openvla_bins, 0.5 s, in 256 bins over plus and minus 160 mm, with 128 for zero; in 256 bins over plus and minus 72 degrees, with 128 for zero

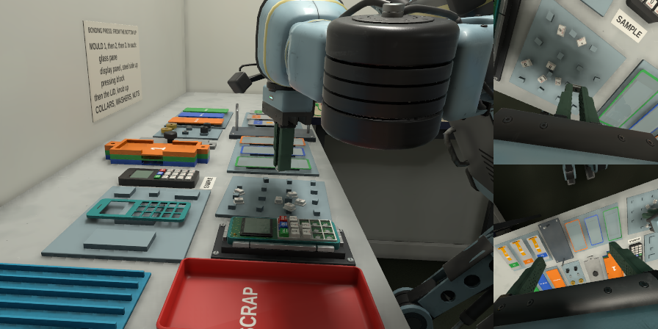R 132 -344 850, -2 95 30, -15 30 -94, 110. L 59 -5 655, -3 95 31, -23 -31 92, 13. Base. Camera 250, 2 -95 -31

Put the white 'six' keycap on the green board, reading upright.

128 128 128 128 128 128 255 132 138 82 131 29 96 23 128 128 128
